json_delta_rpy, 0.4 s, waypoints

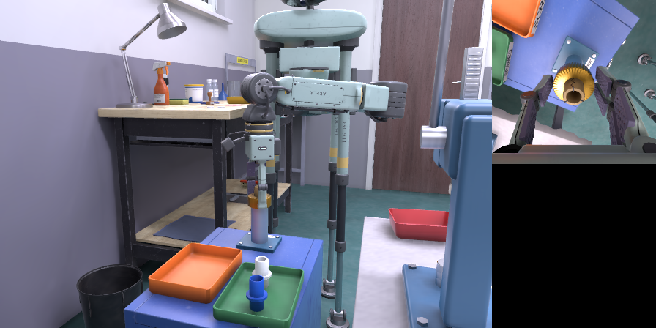R 719 -122 117, 0 0 -100, -96 -27 0, 61. Camera 1540 -42 363, -97 -13 -20, -13 99 -1

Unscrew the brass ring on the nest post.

{"arm": {"position": {"x": -0.1, "y": 0.0, "z": -0.1}, "rotation": {"roll": 0.0, "pitch": 0.0, "yaw": -52.9}}}
